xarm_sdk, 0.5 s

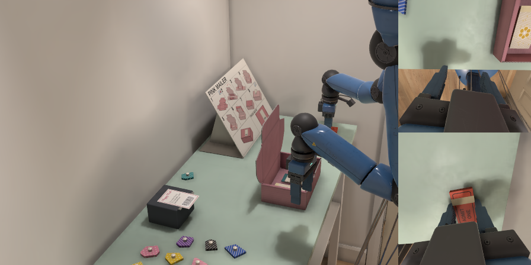R 480 -486 13, 0 0 -100, 28 -96 0, 41. L 302 183 132, 0 0 -100, 1 -100 0, 69. Base. Camera -178 1314 964, 53 -71 -45, -82 -57 -6
right.set_servo_cartesian([479.5, -485.8, 13.2, -180.0, -0.1, 16.2])
right.set_gripper_position(373)
left.set_servo_cartesian([301.9, 183.4, 132.3, 179.9, 0.3, 0.3])
left.set_gripper_position(627)
base.move(0.0, 0.0, 0.0)

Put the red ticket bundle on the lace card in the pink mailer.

right.set_servo_cartesian([480.2, -486.2, 83.4, -180.0, -0.1, 16.2])
right.set_gripper_position(337)
left.set_servo_cartesian([302.0, 183.3, 132.3, 179.9, 0.3, 0.3])
